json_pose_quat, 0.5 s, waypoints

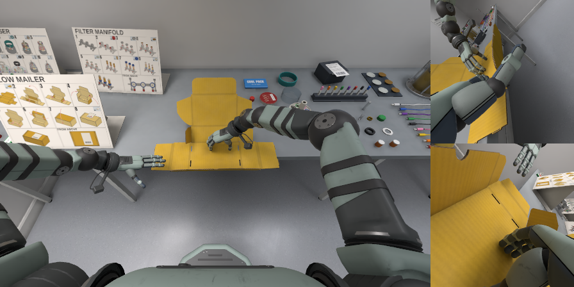R 555 -20 814, 1 1 -100, 1 100 1, 67, tips 14 -2 104, 18 78 105, 3 77 105, -11 79 102. L 429 273 830, 5 -13 -99, -35 93 -14, 61, tips 90 -51 51, 23 -121 81, 4 -129 85, -15 -121 82. Base. Head 0 55. Camera 122 2 1466, 57 0 -82, 0 -100 0
{"right": {"position": [0.555, -0.020, 0.814], "rotation": [0.005, 0.007, 1.000, 0.007], "gripper": 0.067, "thumb": [0.014, -0.002, 0.104], "index": [0.018, 0.078, 0.105], "middle": [0.003, 0.077, 0.105], "ring": [-0.011, 0.079, 0.102]}, "left": {"position": [0.429, 0.273, 0.830], "rotation": [0.014, -0.178, 0.982, -0.068], "gripper": 0.061, "thumb": [0.090, -0.051, 0.051], "index": [0.023, -0.121, 0.081], "middle": [0.004, -0.129, 0.085], "ring": [-0.015, -0.121, 0.082]}, "base": [0.000, 0.000, 0.000], "head": [0.000, 0.960]}

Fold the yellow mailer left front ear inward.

{"right": {"position": [0.553, -0.022, 0.800], "rotation": [0.001, 0.006, 1.000, 0.008], "gripper": 0.065, "thumb": [0.012, 0.001, 0.104], "middle": [0.004, 0.078, 0.105]}, "left": {"position": [0.384, 0.268, 0.815], "rotation": [0.014, -0.197, 0.978, -0.068], "index": [0.023, -0.121, 0.080], "ring": [-0.014, -0.121, 0.083]}, "head": [0.000, 0.958]}
